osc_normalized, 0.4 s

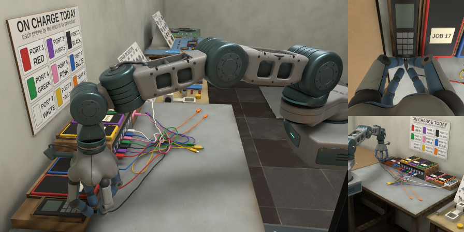R 672 364 52, 4 0 -100, -68 -73 -3, 20, tips 0 -20 158, 21 0 158, 0 19 157, -19 0 157. Base. Camera 432 862 530, 11 -90 -42, -99 -12 0

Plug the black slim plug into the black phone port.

[-0.046, 0.002, -0.003, 0.004, -0.029, 0.013, 0.71, 0.000, 0.007, -0.003, -0.012, 0.000, -0.001, 0.000, 0.000, 0.000, 0.000, 0.000, 0.000, 0.000, 0.000, 0.000]
